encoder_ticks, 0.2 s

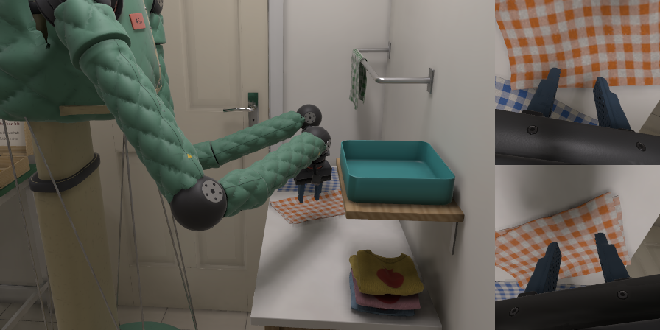R joints 35 25 -65 100 52 -81 -47, 625 47 862, -6 27 -96, -95 -32 -3, 41. L joints 4 -8 6 108 5 -105 94, 646 200 865, 11 -21 -97, -98 -17 -8, 41. Torso joints 914. Base. Camera 585 -1347 1477, -10 93 -34, 99 10 -2
2450,2331,1310,3187,2644,1122,1509,41,2088,1960,2121,3278,2102,851,3119,41,914,0,0,2048

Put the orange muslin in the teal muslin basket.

2478,2294,1297,3119,2671,1117,1444,41,2070,1961,2138,3280,2151,861,3205,41,914,0,0,2048
